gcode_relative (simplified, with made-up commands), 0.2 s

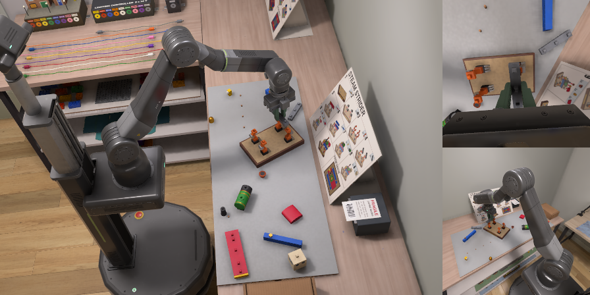R 648 132 138, -1 0 -100, 90 44 -1, 19. Base. Camera 524 -1143 1548, -6 63 -77, 99 -5 -12

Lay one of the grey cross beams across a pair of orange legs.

G91 G1 X7.5 Y-7.7 Z-4.8 A0.0 B-0.1 C-0.4 S0.5
